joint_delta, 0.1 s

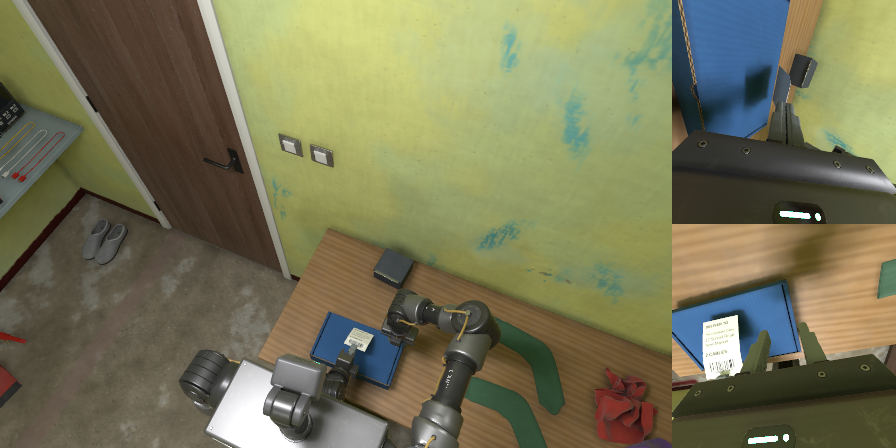R joints 90 9 -124 97 -56 -4 -4, 475 -103 178, 0 0 -100, 1 -100 0, 40. L joints -10 -4 -60 107 70 -27 -112, 396 26 162, 86 2 -50, 50 1 86, 0. Torso joints 886. Base. Camera -61 -196 1793, 46 25 -85, 41 -91 -5

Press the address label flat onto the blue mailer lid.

R500500500500500500500500 L500505502466485512542499 B500500500
